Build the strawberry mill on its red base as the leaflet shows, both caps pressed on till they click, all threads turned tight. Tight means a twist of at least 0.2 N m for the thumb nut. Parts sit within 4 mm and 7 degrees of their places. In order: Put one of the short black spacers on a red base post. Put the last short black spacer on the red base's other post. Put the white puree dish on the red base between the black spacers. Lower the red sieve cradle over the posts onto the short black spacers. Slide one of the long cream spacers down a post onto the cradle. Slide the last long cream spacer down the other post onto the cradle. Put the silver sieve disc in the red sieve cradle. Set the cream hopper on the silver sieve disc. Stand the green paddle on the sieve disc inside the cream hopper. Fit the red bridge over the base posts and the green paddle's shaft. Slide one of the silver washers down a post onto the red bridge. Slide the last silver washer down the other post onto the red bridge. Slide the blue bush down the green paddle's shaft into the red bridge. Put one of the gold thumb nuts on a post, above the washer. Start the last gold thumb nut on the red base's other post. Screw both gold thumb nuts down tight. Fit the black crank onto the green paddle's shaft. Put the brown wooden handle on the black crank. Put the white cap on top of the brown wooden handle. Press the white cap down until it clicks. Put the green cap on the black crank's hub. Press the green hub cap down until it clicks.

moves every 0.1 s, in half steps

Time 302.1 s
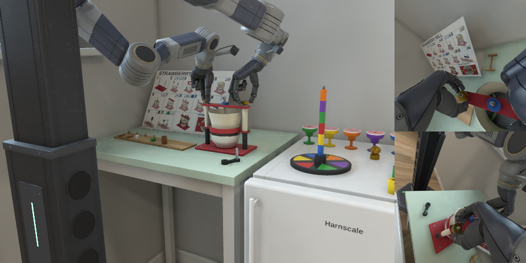C513 R540545559500600500401500488028t515525624i524569626m506568625r491540566l479539559e542485495 L507546580500600500512500401028t515475625i524432626m506432625r490460566l479461559e460510494

R495498498502504499500i500494500 L498498501499502498500i500506500m500505500
R495500498502508499500t500503500i500496500m500496500 L496498502499508498500t500497500i500501500m500501500
R497498497500512500500t500499500i500501500m500496500 L497500499500514500500t500493498i500504499m500502499
R497498497500524500500m500496500e518508475 L497500499502524499500t501486496i499506498m500505498r500500497l500500497
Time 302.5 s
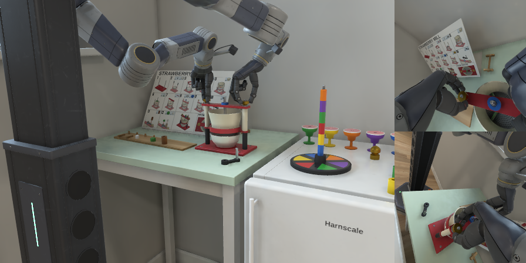C513 R540545559500600500400500494022t515526624i524563626m506563625r491540566l479539559e544486493 L507546581500600499506499400022t515472625i524435626m506435626r490460566l479461559e459511494

R497500499500540500500t501505499i499496499m500499499 L497498499502538499500t501482494i499510497m500508497
R499500498500564500500t501512497i499493498m500497498r500500497l500500498 L496498500500562500500m500508497r500500497
R499500498500588500500t502515496i499492498m500495497l501500497e538546404 L497500499500586500500t500484495r500500497l501500498
R498498496503598501500t502512498r500500497 L497498499500598500500t500487497i498507498m500506498l501499498
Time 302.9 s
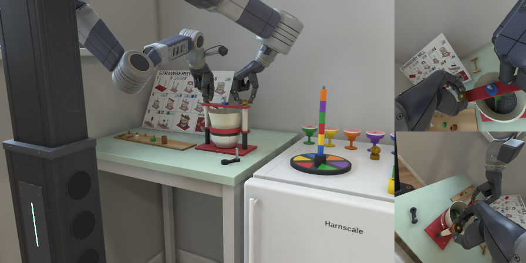C513 R540546559501600500408501540020t514528624i524562625m506563625r491540564l479539558e552493477 L507546581500600500461500408019t516470624i524437626m506436625r490460562l479460556e455516494

R497498497502602499500t503513497m500493497r500500497l501501498 L498498501499602498500t500485496i498508498m500507498r500500497l500499498
R497498499500600500500t503514497i499492498m500492497l500500498 L498498501501600497500t500483495i498509497m500508497r500500497l500500498
R495498498501596502500t504515496i498491498m499491497r499500497l500500498e476558447 L497498499501596497500t500481494l500500498e506490562
R497498497501594502500i498491497r499500497l500500498e461566464 L497498499500592500500r500499497l500499498
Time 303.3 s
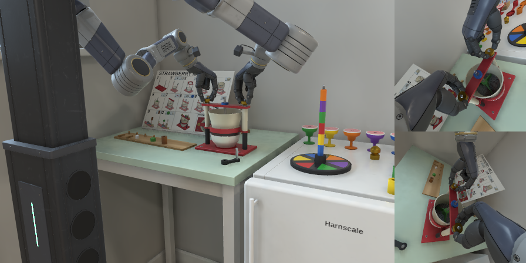C513 R540546559500600500461500592019t513529624i524562625m506564625r490540561l479540555e552504460 L507546581500600500409500459019t516471625i524437625m506437625r490460559l479460553e453517505

R497498499500594500500l500501498 L497498499499592498500t500482494l500499498
R497498499499594498500m500491496r500501497l500501498 L497498499499594498500
R497498497499596498500 L497498499500596500500r499499499l500499499
R497498497499596498500l500501498 L499498498500600500500e510444593
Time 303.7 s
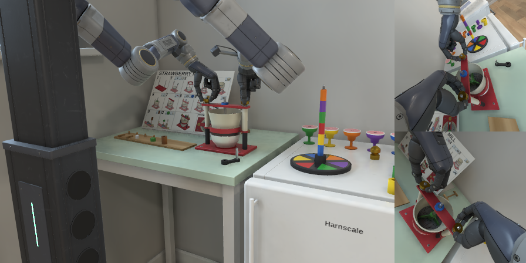C513 R540546559500600501531500595019t514529624i524562625m506564625r490540558l478541552e544514459 L507546581500600500404500529019t516471624i524437625m506437625r490459557l478459551e455511523

R498498496499564498500 L499496498499596498500
R497498497499524498500t504514496r500501499 L499496498499592498500t499482494r500498499
L499496498500570500500
R498498496 L497496497500532500500
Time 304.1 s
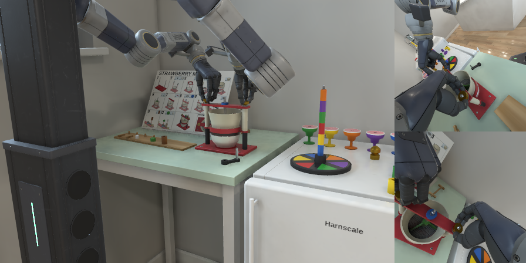C513 R540546559500600501557499582019t514529624i524562625m506564625r490541556l478542551e541516462 L507546581501600499442501581019t517470624i524436625m506437625r490457556l478458551e456498540

Rr500502499
hold
Lt497482494
R497498497500498500500t502507498i499495498m500496498 Lt498491498i499505499m500503499
